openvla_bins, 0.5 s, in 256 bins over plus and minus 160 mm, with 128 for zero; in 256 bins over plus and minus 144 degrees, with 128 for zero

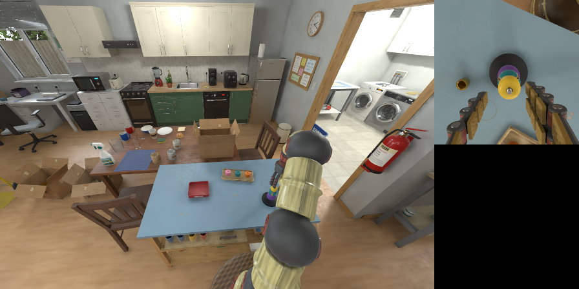R 401 254 970, 0 79 61, -87 30 -39, 58. Base. Camera 999, 0 -79 -61

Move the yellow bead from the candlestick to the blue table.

127 129 128 128 128 128 112 128 128 128
